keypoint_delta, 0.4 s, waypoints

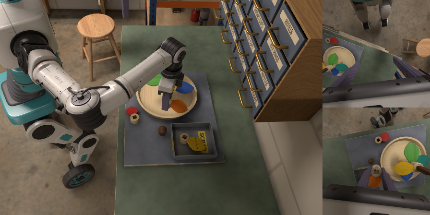R 60 779 565, -1 100 -1, 25 1 97, 36. L -151 659 981, 0 100 0, -54 0 84, 128. Camera 1762, 4 82 57, 100 -5 0

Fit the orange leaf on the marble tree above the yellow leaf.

R510427642518501513486499492 L500500500500500500500500500
